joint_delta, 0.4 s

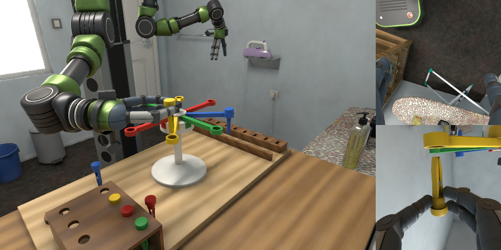R joints 69 12 62 93 -74 159, 441 -520 279, 71 70 -7, -70 71 -4, 14, tips 0 -15 146, 12 14 147, -12 17 147. L joints 21 -19 126 -33 -85 -125, 330 381 260, 0 0 -100, 17 99 0, 126, tips 0 75 145, 12 -74 147, -12 -74 147. Torso joints 842. Base. Camera 655 -944 449, -34 85 -41, 93 36 -3

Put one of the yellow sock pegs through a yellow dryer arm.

R501503486507497488486t500508497i500493497m500491497 B500500500
